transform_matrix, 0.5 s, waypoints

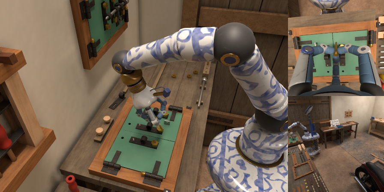R 421 53 939, -44 -1 -90, 51 82 -26, 9, tips 0 -13 132, 11 6 132, -11 6 132. Base. Camera 273 645 1557, 24 -73 -64, -95 -30 -1
matrix: -0.737 0.510 -0.444 0.421 0.571 0.821 -0.006 0.053 0.361 -0.258 -0.896 0.939; gripper: 0.009; thumb: 0.000 -0.013 0.132; index: 0.011 0.006 0.132; middle: -0.011 0.006 0.132
base: 0.000 0.000 0.000

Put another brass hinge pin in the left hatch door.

matrix: -0.743 0.433 -0.511 0.444 0.503 0.864 0.001 0.154 0.441 -0.257 -0.860 0.909; gripper: 0.000; thumb: 0.000 -0.011 0.131; index: 0.007 0.004 0.129; middle: -0.008 0.004 0.130
